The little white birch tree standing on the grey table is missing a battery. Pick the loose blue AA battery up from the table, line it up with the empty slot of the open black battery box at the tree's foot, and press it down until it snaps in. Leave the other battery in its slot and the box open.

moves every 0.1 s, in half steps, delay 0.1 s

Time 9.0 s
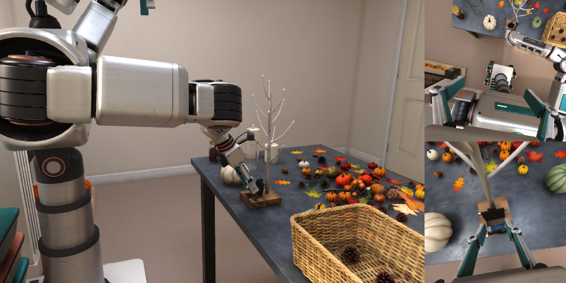C516 R531612517547587517534500406049e503526426 L450466510500600500531500405144e409441573

hold
R503506500
R508514501
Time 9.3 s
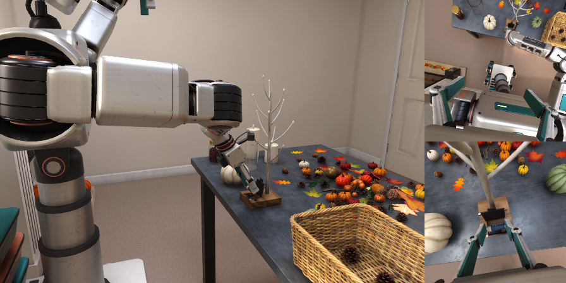C516 R531612517547587517534500406049e503526426 L450466510500600500531500405144e409441573

R511520501
R511520504
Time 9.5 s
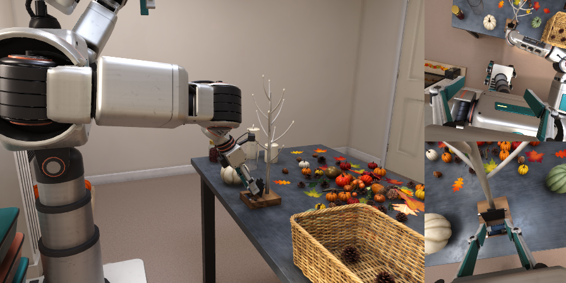C516 R532613517547587517534500406049e503527427 L450466510500600500531500405144e409441573

R508518504502502499500
R507514502e495502507
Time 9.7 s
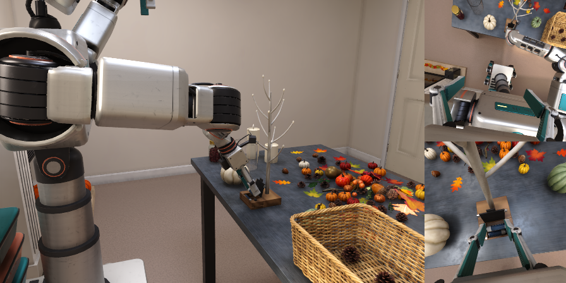C516 R533615517547587517534500406049e502528427 L450467510500600500531500405144e409441573

R506510501e498494507
R506506501e498488510
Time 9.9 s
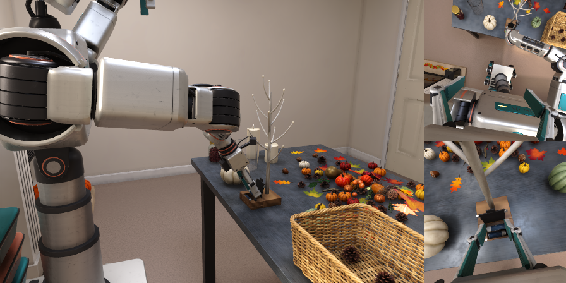C516 R534616517547586517533500406049e502528428 L450466510500600500531500405144e409441573

hold
R501502502500500500510
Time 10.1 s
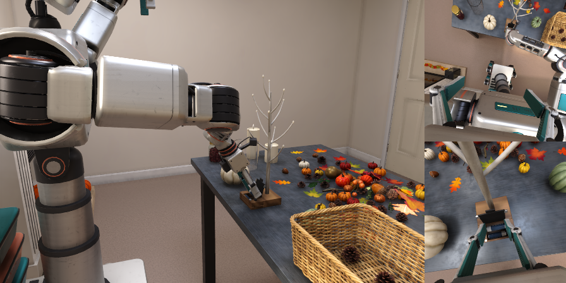C516 R534616517547586517533500406049e502527428 L450466510500600500531500405144e409441573

R500502500500500500507
hold
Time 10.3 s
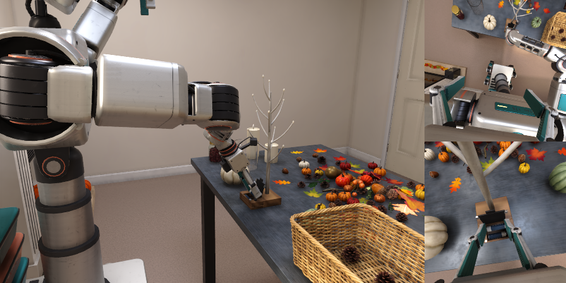C516 R534616517547586517533500406059e502527429 L450466510500600500531500405144e409441573

hold
R500500500
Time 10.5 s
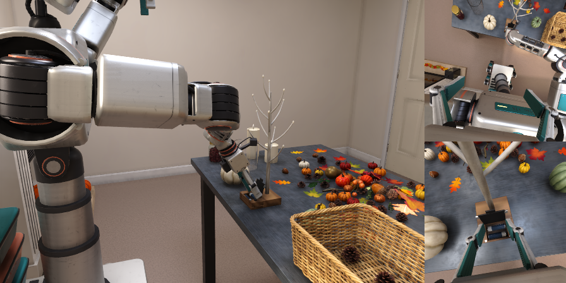C516 R534616517547586517533500406056e502527429 L450467510500600500531500405144e409441573

R500496500
R497494500
R496492498
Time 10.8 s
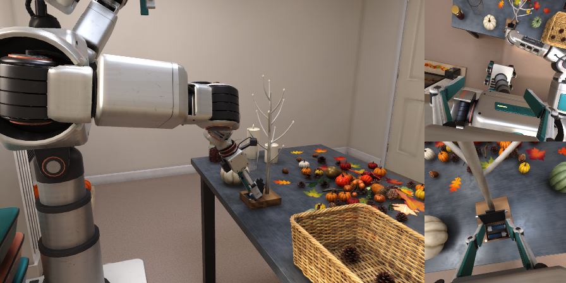C516 R534616517547586517533500406056e502526429 L450467510500600500531500405144e409441573

R493494498
hold
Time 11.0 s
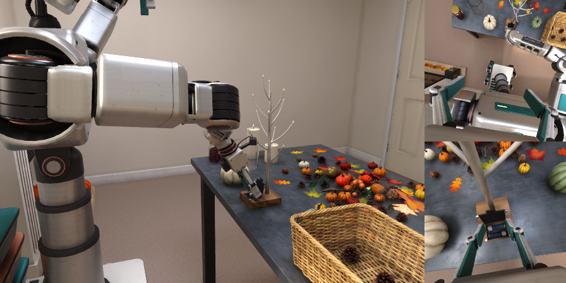C516 R533615517547586517533500406056e502526428 L450466510500600500531500405144e409441573

hold
hold
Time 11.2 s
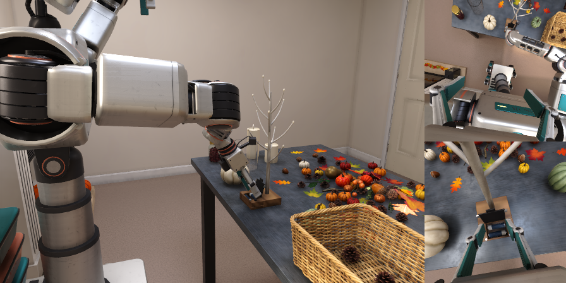C516 R533615517547586517533500406056e502526428 L450467510500600500531500405144e409441573

R500500500500500500460
R500500500500500500460
R500500500500500500460
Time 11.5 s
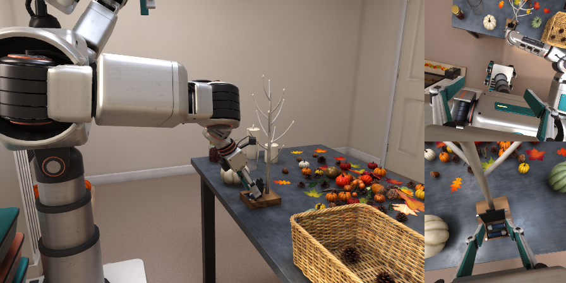C516 R533615517547586517533500406051e502526428 L450466510500600500531500405144e409441573

R500500500500500500462
hold
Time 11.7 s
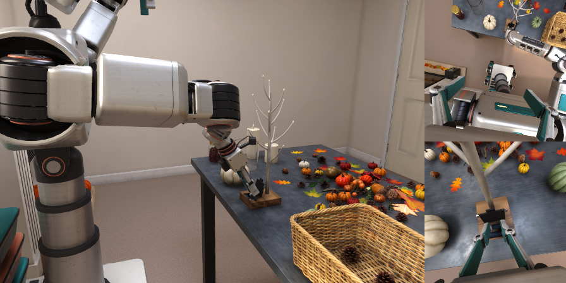C516 R533615517547586517533500406016e502526428 L450466510500600500531500405144e409441573

hold
hold
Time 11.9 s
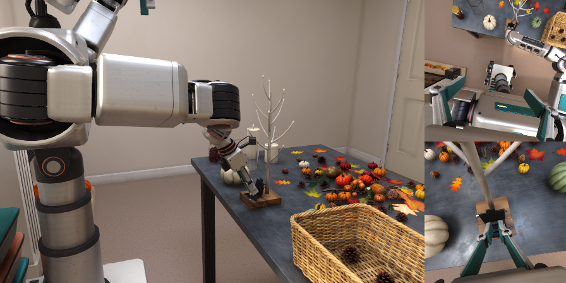C516 R533615517547586517533500406013e502526428 L450466510500600500531500405144e409441573

R499502498
R496506498498500501500
R496510498
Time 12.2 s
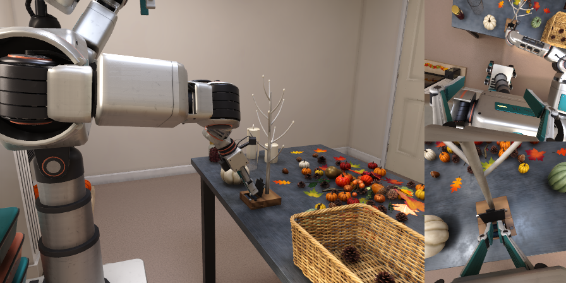C516 R533615517547586517533500406013e502526428 L450466510500600500531500405144e409441573

R496514498
R499516498
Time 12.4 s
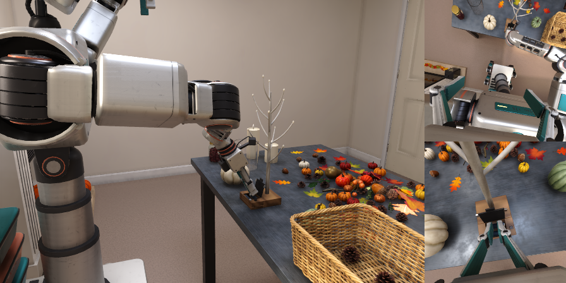C516 R533616517547587516533500406013e502526429 L450466510500600500531500405144e409441573

R500516500
R503516500
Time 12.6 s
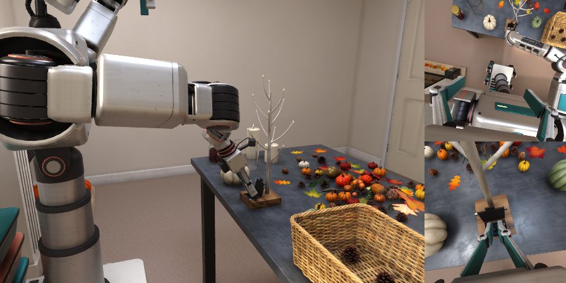C516 R532617517547587516533500406013e502527429 L450466510500600500531500405144e409441573

R504514502
R504514502
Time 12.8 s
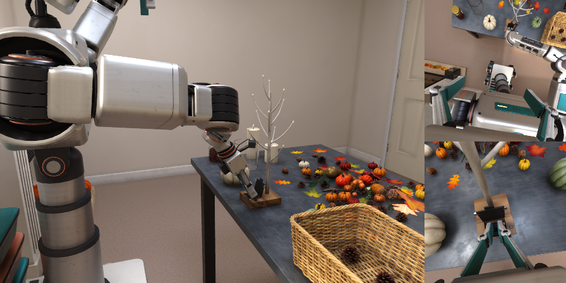C516 R533618517547587516533500406013e501528429 L450466510500600500531500405144e409441573

R504518502
R504518502
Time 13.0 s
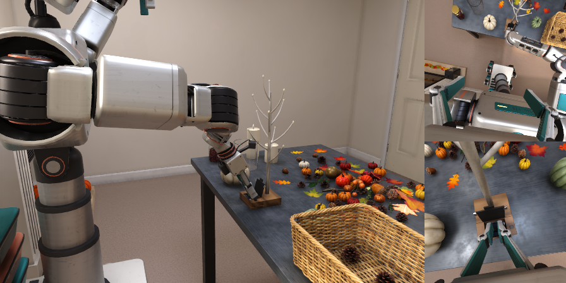C516 R533619517547587516533500406013e501528429 L449466510500600500531500405144e409441573

R504516502
hold
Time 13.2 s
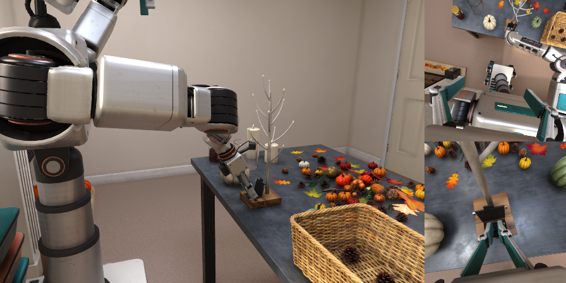C516 R533620517547587516533500406013e501529429 L449466510500600500531500405144e409441573

hold
R504514502
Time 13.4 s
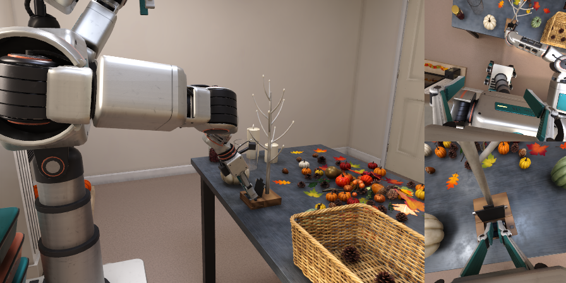C516 R533620517547587516533500406013e501529429 L449466510500600500531500405144e409441573

hold
hold
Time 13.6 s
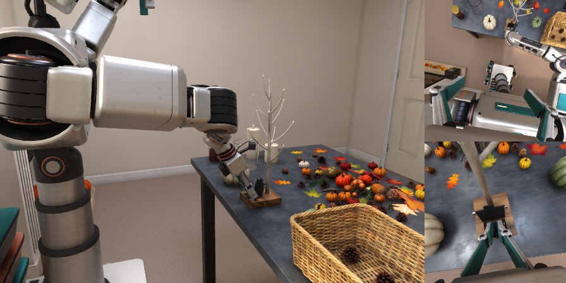C516 R533620517547587516533500406013e501529429 L449466510500600500531500405144e409441573

R503502500
R500490500
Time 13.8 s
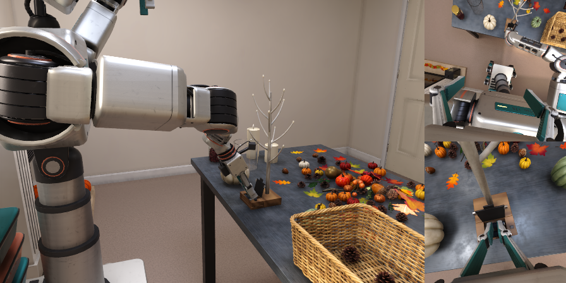C516 R533620517547587516533500406013e501529429 L449466510500600500531500405144e409441573

R499476498
R493462498
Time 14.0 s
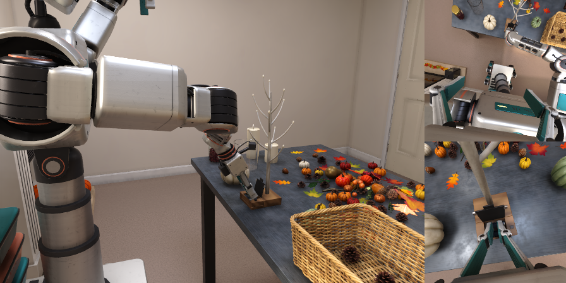C516 R533620517547587516533500406013e501529429 L450467510500600500531500405144e409441573

R481450493
R467442488
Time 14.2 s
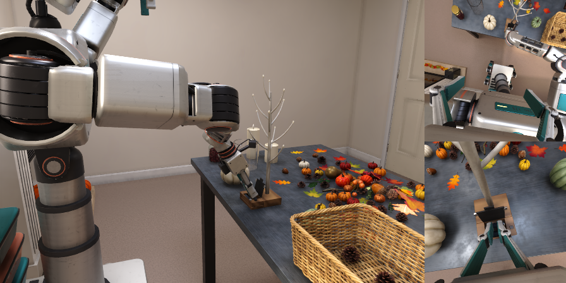C516 R532616517547587516533500406013e502525428 L450466510500600500531500405144e409441573

R452432483
R438426479500500500540
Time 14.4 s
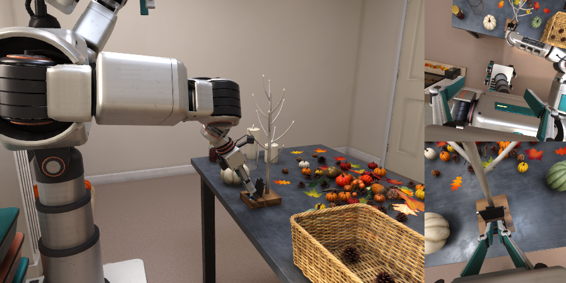C516 R530612516547587517533500406013e504521427 L450466510500600500531500405144e409441573

R437428477500500500540e513446481
R444440479500500500540
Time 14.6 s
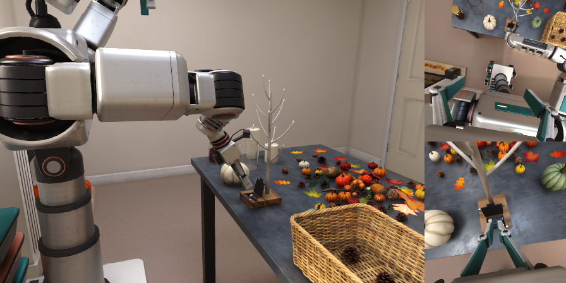C516 R525606514547586517533500406022e505516425 L450467510500600499531500405144e409441573

R459458485498500501537
R471472490
